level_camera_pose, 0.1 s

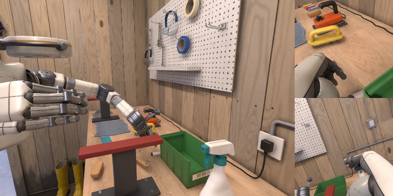R -185 76 295, 28 41 87, 93 -35 -14, 96, tips 15 -12 123, 21 106 124, 4 106 125, -13 107 122, -28 104 102. L 29 388 744, 44 90 6, 15 -1 -99, 21, tips 15 -21 124, 15 -72 125, 6 -44 75, -10 -40 66, -22 -39 60. Camera 1342, 0 20 98, 100 2 0
R454519324528541587593465486096t500500500i500500500m500500500r500500500l500500500 L507597436544590506515499401021t500500500i500500500m500500500r500500500l500500500

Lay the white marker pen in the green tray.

L508602435544590507517500401022
